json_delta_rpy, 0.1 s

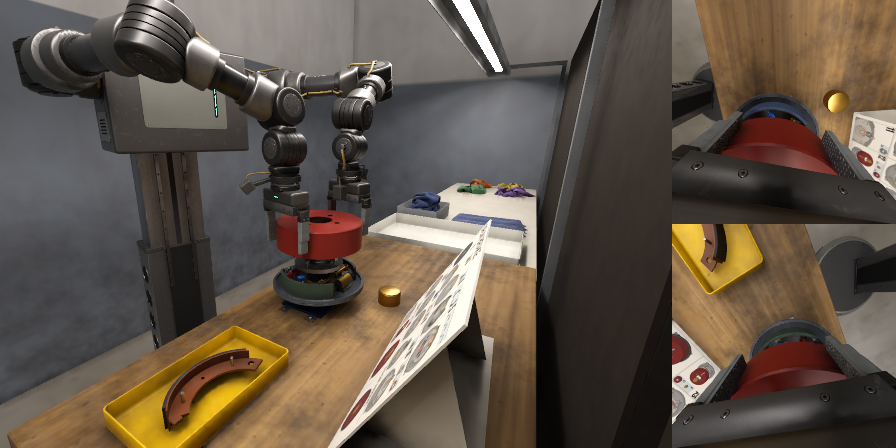R 483 63 185, 0 -1 -100, -100 -1 0, 110. L 481 266 185, -1 0 -100, 100 1 -1, 110. Base. Camera 1054 -337 425, -69 67 -27, 69 72 2

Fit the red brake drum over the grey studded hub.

{}
